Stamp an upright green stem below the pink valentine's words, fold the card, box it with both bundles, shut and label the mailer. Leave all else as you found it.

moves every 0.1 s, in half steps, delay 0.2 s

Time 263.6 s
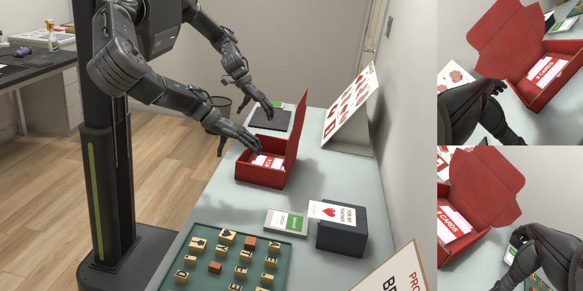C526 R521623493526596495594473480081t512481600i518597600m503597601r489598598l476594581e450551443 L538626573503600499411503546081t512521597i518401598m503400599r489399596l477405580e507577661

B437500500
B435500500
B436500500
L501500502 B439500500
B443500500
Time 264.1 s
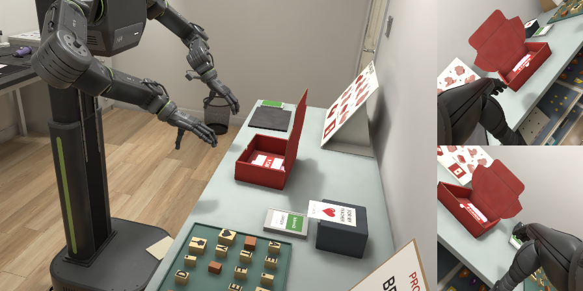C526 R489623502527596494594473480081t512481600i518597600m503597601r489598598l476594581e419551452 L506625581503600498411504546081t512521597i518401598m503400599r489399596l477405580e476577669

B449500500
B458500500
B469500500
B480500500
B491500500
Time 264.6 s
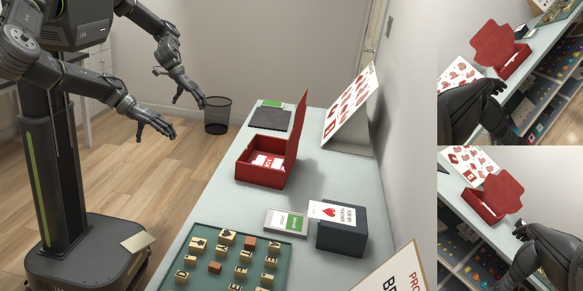C526 R460622509527596494594472480081t512481600i518597600m503597601r489598598l476594581e391551460 L478625589503600498411504546081t512521597i518401598m503400599r489399596l477405580e448577677

hold
hold
L500500500
hold
hold
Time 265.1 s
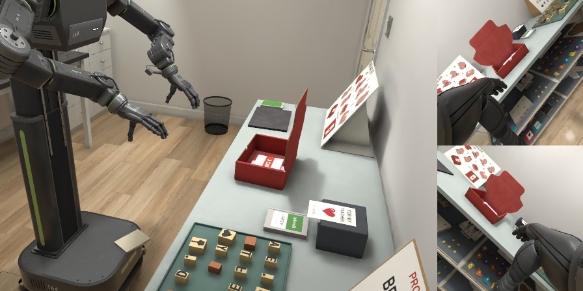C526 R456623511527596495594473480081t512481600i518597600m503597601r489598598l476594581e386551461 L473625591503600498411503546081t512521597i518401598m503400599r489399596l477405580e443577678

hold
hold
hold
R498500501 L498500501
R496504501 L496504501
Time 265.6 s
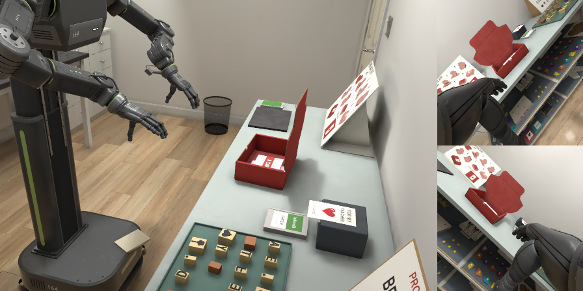C526 R456623511527596494594473480081t512481600i518597600m503597601r489598598l476594581e386551461 L473625591503600498411504546081t512521597i518401598m503400599r489399596l477405580e443577678

R496510501e500512500 L496510501e500512500
R498520501e502522499 L498520501e502522499
R500528500e502532499 L501528502e502532499
R500536500e502538499 L501536502e502538499
R499544502e500546500 L499544502e500546500
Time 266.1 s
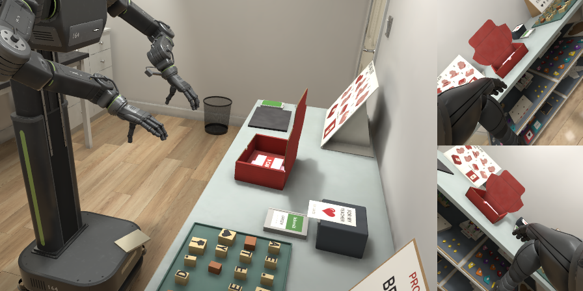C526 R455624511527596494594473480081t512481600i518597600m503597601r489598598l476594581e386553461 L473627591503600498411504546081t512521597i518401598m503400599r489399596l477405580e443579678

R499552502e501552502 L498552501e499552498
R499558502e502558501 L498560501e498556499
R498564501e503560503 L498564501e498558499
R498562501e502558501 L498562501e498558499
R498556501e502556501 L498556501e500556500
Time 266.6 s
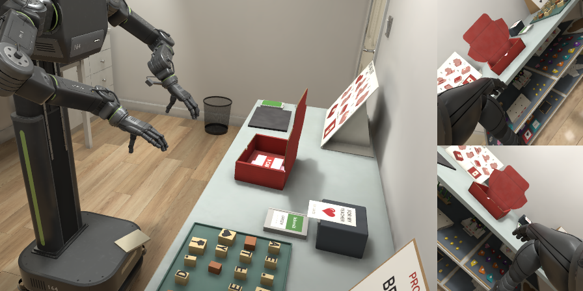C526 R456634511527596495594473480081t512481600i518597600m503597601r489598598l476594581e386563461 L473637591503600498411504546081t512521597i518401598m503400599r489399596l477405580e443588678

R498554501e502556499 L498556501e500556500
R498554501e500556500 L498554501e502556499
R498554501e500556500 L498554501e502556499
R498554501e500556500 L498554501e502556499
R498556501e502556499 L498556501e500556500
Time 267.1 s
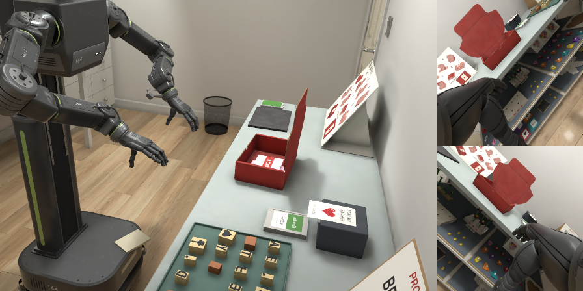C526 R456647511527596494594473480081t512481600i518597600m503597601r489598598l476594581e386574461 L473649591503600498411504546081t512521597i518401598m503400599r489399596l477405580e442600678

R498554501e502556499 L498554501e500556500
R498554501e502556501 L498554501e500556500
R499552502e500556500 L498552501e500556500
R498554501e502556501 L498556501e500556500
R498554501e502556499 L498554501e500556500
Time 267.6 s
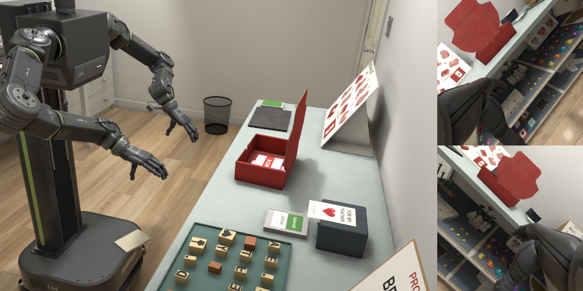C526 R456658511527596494594473480081t512481600i518597600m503597601r489598598l476594581e386586461 L473661591503600498411504546081t512521597i518401598m503400599r489399596l477405580e442611678

R500556500e502558501 L499558502e500556500
R500556500e500558500 L499554502e500556500
R499554502e500556500 L499554502e502556499
R499556502e500558500 L498554501e502556499
R498554501e500556500 L498554501e501556498
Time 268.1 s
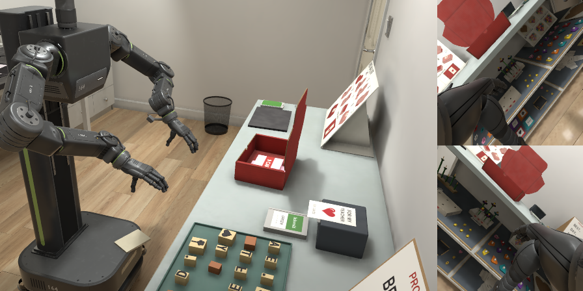C526 R456670511527596494594473480081t512481600i518597600m503597601r489598598l476594581e386598461 L473672591503600498411504546081t512521597i518401598m503400599r489399596l477405580e442623678

R498556501e502556501 L500556500e499556498
R498554501e502554499 L500556500e499556498
R498552501e502554499 L498554501e500554500
R498550501e500554500 L498550501e502554499
R498552501e500556500 L498552501e502554499
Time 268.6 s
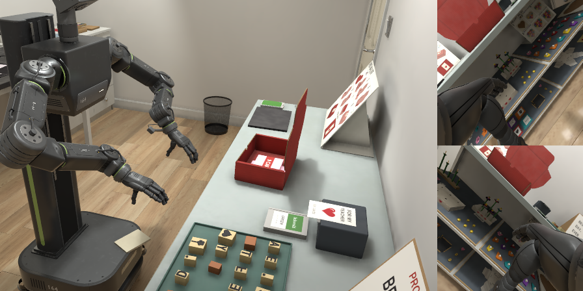C526 R456681511527596494594473480081t512481600i518597600m503597601r489598598l476594581e386609461 L473684591503600498411504546081t512521597i518401598m503400599r489399596l477405580e442634678

R500554500e502556499 L498554501e500556500
R500556500e502558501 L498556501e500556500
R500556500e502556501 L500556500e500556500
R499554502e502556501 L500554500e500556500
R499554502e500556500 L500554500e500554500
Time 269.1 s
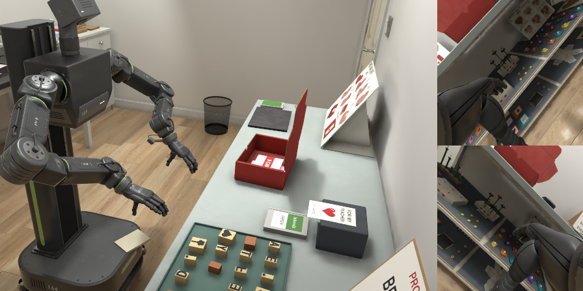C526 R456693511527596494594473480081t512481600i518597600m503597601r489598598l476594581e386620461 L473695591503600498411504546081t512521597i518401598m503400599r489399596l477405580e442646678

R498552501e500554500 L498552501e500554500
R498552501e500554500 L498552501e500554500
R498552501e500552500 L498552501e500554500
R498550501e502552499 L499550502e500552500
R498550501e500552500 L499552502e500552500
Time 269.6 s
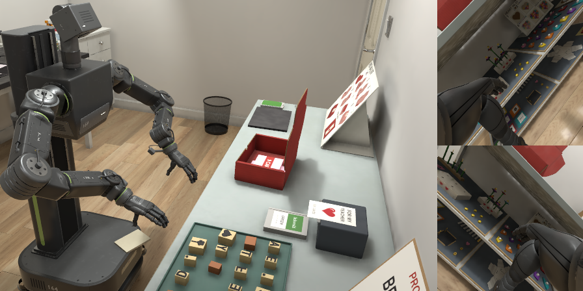C526 R456704511527596494594473480081t512481600i518597600m503597601r489598598l476594581e386632461 L473706591503600498411504546081t512521597i518401598m503400599r489399596l477405580e442657678

R500552500e500554500 L498552501e500552500
R500550500e500552500 L500550500e502552499
R500548500e500552500 L500548500e502552499
R498542501e499548498 L500542500e502550501
R498536501e499542498 L498536501e502546501
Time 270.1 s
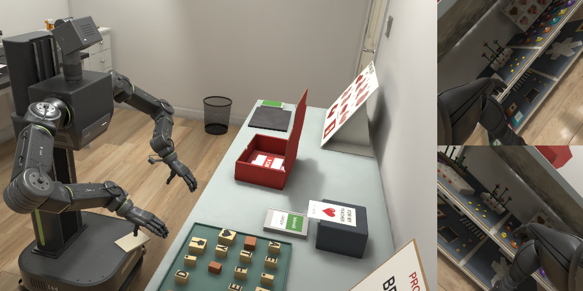C526 R456715511527596494594473480081t512481600i518597600m503597601r489598598l476594581e386643461 L473717591503600498411504546081t512521597i518401598m503400599r489399596l477405580e442668678

R498528501e499534498 L498528501e502534501
R499520502e500524500 L499520502e502524499
R499512502
L498506501
hold
